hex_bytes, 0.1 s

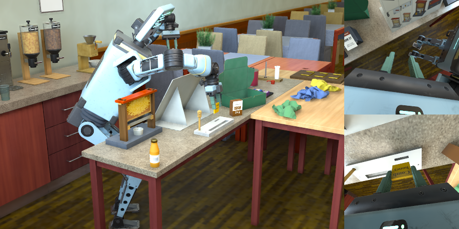R 236 689 2294, 16 98 -11, 56 0 83, 50. L -4 452 2777, 11 91 -40, -96 -1 -28, 38. Base. Camera 791, 0 31 95, 100 1 0

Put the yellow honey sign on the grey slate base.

8467796CD7FC8F67C994F800800800800800800A77800800800
